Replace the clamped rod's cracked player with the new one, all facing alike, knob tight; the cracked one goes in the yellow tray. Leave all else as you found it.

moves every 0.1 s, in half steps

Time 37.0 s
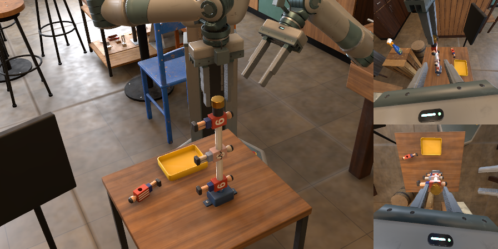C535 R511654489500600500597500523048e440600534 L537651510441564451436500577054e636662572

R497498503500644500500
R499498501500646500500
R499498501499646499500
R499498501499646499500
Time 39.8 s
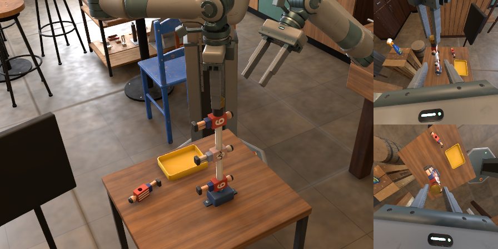C535 R511654489500600500521500598048e439594534 L537651510441564451436500577054e636661572

hold
hold
R497498503500470500460
R497498503500440500460
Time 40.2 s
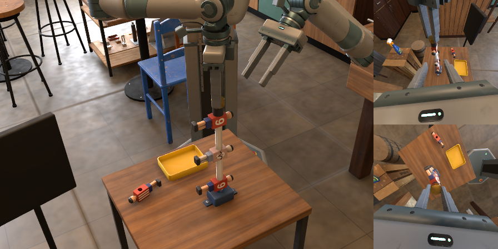C535 R511654489500600500514500599035e439594534 L537651510441564451436500577054e636661572

R499498504500402500465
R499498504500378500500
R499498504500362500500
R499498504500356500500
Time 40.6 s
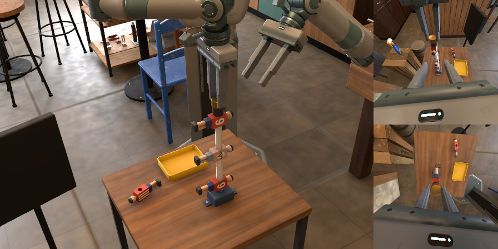C535 R511654489500600500451500587035e440595534 L537651510441564451436500577054e636661572

R499498504500354500500
R497498506500354500500
R497498506500354500500
R497498506500354500500
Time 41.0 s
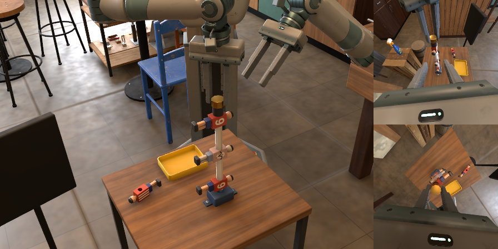C535 R511654489500600500403500524035e439596534 L537651510441564451436500577054e636661572

R497498506500354500500
R497498506501354501500
R497498506501354501500
R497498506501354501500
